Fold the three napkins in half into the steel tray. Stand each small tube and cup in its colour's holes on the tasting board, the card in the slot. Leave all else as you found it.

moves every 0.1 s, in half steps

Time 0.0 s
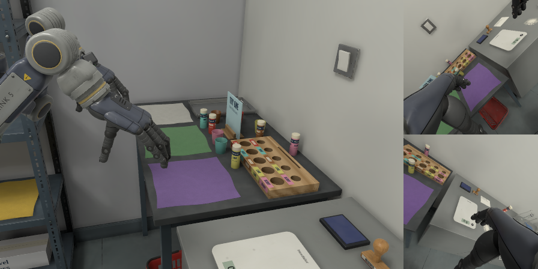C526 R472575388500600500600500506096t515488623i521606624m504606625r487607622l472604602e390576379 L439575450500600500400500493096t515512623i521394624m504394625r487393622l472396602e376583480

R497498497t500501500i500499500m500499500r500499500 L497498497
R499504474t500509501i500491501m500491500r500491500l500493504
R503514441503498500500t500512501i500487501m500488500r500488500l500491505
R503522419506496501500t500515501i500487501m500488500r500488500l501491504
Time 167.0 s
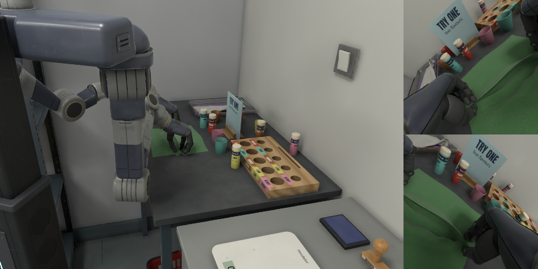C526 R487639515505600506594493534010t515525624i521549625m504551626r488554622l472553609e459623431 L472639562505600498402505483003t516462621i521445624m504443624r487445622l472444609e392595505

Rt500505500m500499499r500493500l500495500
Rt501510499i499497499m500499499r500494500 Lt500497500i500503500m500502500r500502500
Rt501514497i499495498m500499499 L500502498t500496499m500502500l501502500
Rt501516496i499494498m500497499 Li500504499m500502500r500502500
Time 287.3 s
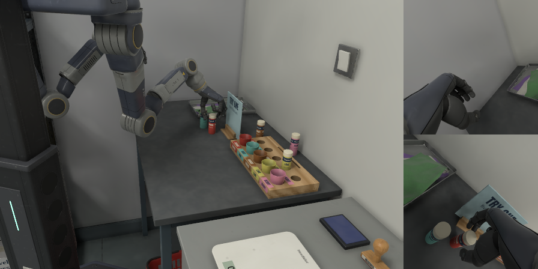C526 R517623558502600495596500528044t515517624i524576625m507576626r490540566l479539560e454601489 L441580594531589534480541411028t515475625i521432626m504432625r488431621l473429609e375597513

Rt500505500i500496500m500495499
Rm500494499
Rt500505500i500495500m500494500
Rt500504500i500496500m500495500
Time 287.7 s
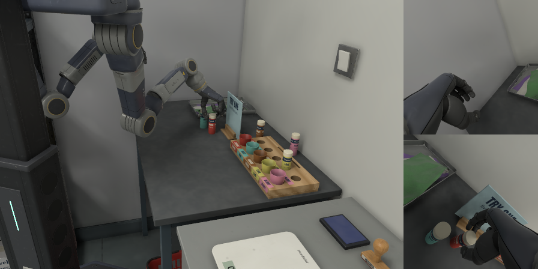C526 R517623558502600495596500528033t515523625i524571625m507570625r490540566l479539560e454601489 L441580594531589534480541411028t515475625i521432626m504432625r488431621l473429609e375597513

Rt500504500i500496500m500495500
Rt500504500i500496500m500495500
Rt500505500i500496500m500495500
Rt499500500i500496500m499500500
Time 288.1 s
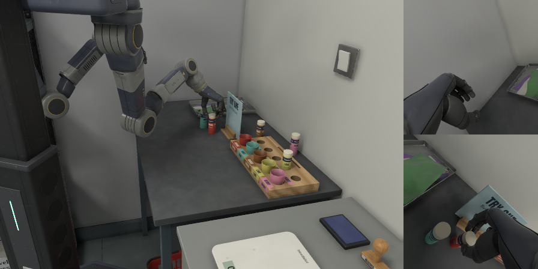C526 R517623558502600495596500528025t515525625i524566625m507566626r490540566l479539560e454601489 L441580594531589534480541411028t515475625i521432626m504432625r488431621l473429609e375597513

Ri500495500
Rt500506499i499499500m500497499l500500499
Rt501512497i499498499m500494498r500500497l500500498
Rt501509498i499500499m500496499l501500497
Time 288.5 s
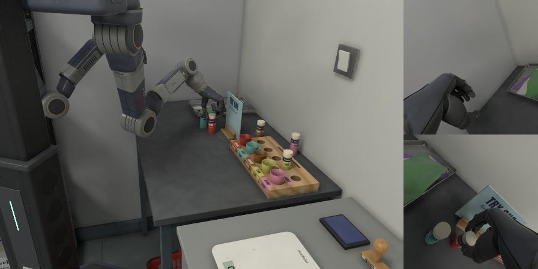C526 R517623558502600495596500528024t515527624i524566625m506566625r490540564l479539558e454601489 L441580594531589534480541411028t515475625i521432626m504432625r488431621l473429609e375597513

Ri500497499r500500497
Rm500495498r500500497l501500497
Rr500500497
Ri499497499r500500497l500500498
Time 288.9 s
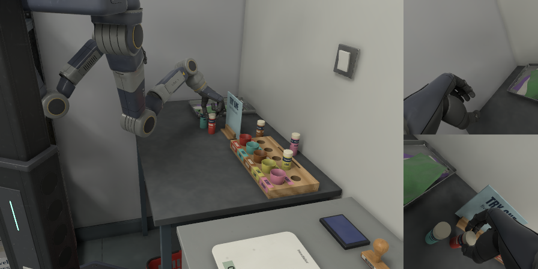C526 R517623558502600495596500528024t515526624i524566625m506565625r490540561l479539555e454601489 L441580594531589534480541411028t515475625i521432626m504432625r488431621l473429609e375597513

hold
R498494498t501508498m500496499r499501498l500501499
R498478498
R500462496
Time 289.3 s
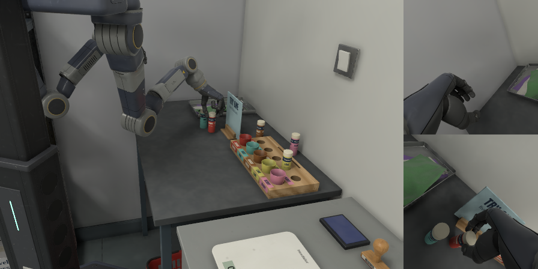C526 R517620558502600495596500528024t516527624i524566625m506566626r490541559l479540554e454600490 L441580594531589534480541411028t515475625i521432626m504432625r488431621l473429609e375597513

R502456482r500501499l500501499
R504458467
R505458459
R507460457
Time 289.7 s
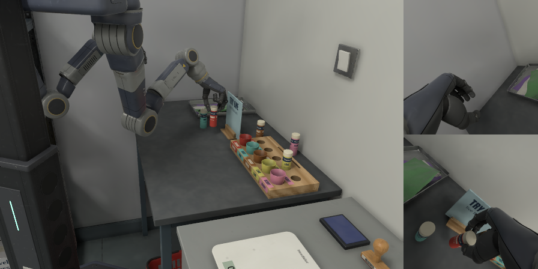C526 R519611551502600495596500528024t516527624i524566625m506566626r490542558l478541553e455600490 L441580594531589534480541411028t515475625i521432626m504432625r488431621l473429609e375597513

R512466448
R517470440498498500500
R521472435
R520474433500496500500
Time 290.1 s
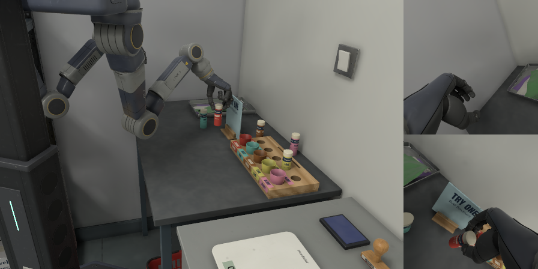C526 R523605538502600495596500529024t516527624i524566625m506566626r490542558l479541553e456601488 L441580594531589534480541411028t515475625i521432626m504432625r488431621l473429609e375597513

R518474433
R523474437500496500500
R540482447500494500500
R558490459500492500500
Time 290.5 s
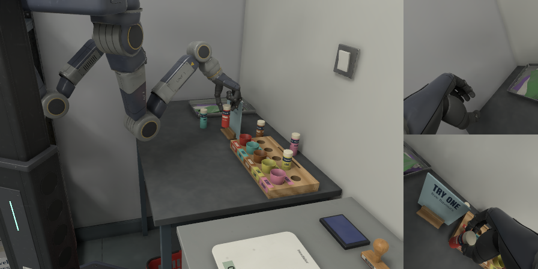C526 R530601526502600495594500533024t516527624i524566625m506566626r490542558l479541553e457602486 L441580594531589534480541411028t515475625i521432626m504432625r488431621l473429609e375597513

R566492466500492500500m500495498r500501499
R567492470500492498500t501509498i500496499m500494498l500501499
R560498483500492498500t501510498r500501498
R554502498500490498500i499495499l500501499
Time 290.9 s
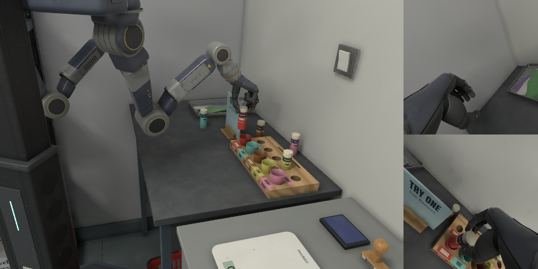C526 R545601522502600495592500540024t516527624i524566625m506565625r490543557l478542552e465599490 L441580594531589534480541411028t515475625i521432626m504432625r488431621l473429609e375597513

R553504504500490500500m500494498
R553504506500492500500t500510498l500500499
R551506506500492498500
R551508504500492498500
